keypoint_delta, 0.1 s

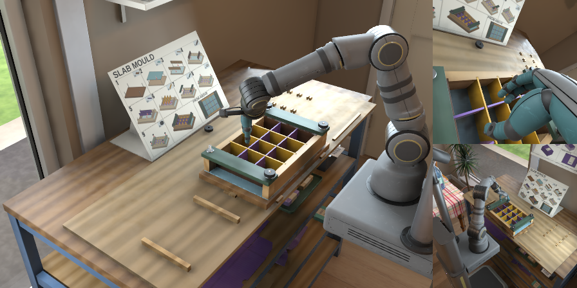R 82 726 1121, 1 100 0, 4 0 100, 40, tips 12 13 104, 20 65 105, 6 66 105. Base. Camera 879, 0 56 83, 100 1 0

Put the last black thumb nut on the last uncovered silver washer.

R500500500500500496500500505t499499500i500500499m500500500 B519491498
